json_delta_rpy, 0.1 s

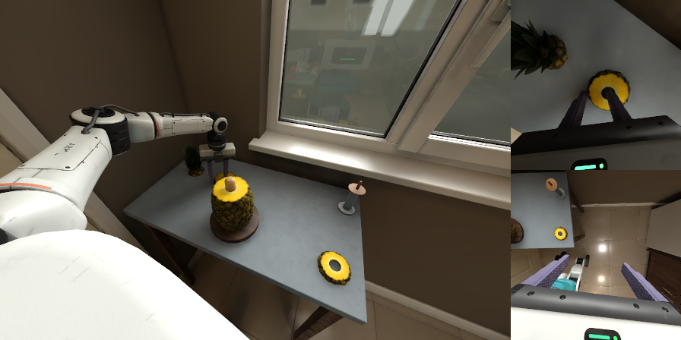R 402 -282 413, 0 0 -100, 0 -100 0, 128. L 509 469 17, -8 7 -99, 77 -63 -11, 47. Base. Head 33 40. Camera 142 46 523, 65 41 -64, 54 -84 0

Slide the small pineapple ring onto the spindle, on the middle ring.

{"left": {"grip": 0.35}}
